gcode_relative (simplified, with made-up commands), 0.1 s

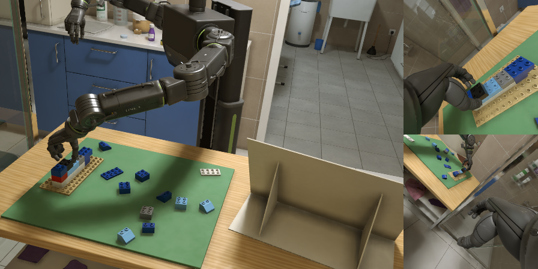R 439 -242 266, 0 0 -100, 61 79 0, 53, tips 13 6 104, 20 72 106, 6 72 105, -8 34 55, -18 33 50. L 643 323 90, -2 -1 -100, -70 71 1, 34, tips 13 -14 105, 20 -60 106, 5 -61 105, -9 -36 47, -18 -35 43. Base. Camera 863 1365 742, -48 -74 -47, -86 50 9

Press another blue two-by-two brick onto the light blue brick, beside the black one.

T1 G91 G1 X0.0 Y0.0 Z0.0 A0.0 B0.0 C0.0 S53.2
T2 G91 G1 X-18.3 Y14.1 Z-0.1 A0.1 B-0.1 C3.5 S54.3
T2 M100 (thumb) 0.0 1.1 0.0
T2 M100 (index) 0.0 -2.3 0.0
T2 M100 (middle) 0.0 -2.3 0.0
T2 M100 (ring) 0.0 0.3 1.7
T2 M100 (little) 0.0 0.2 1.2
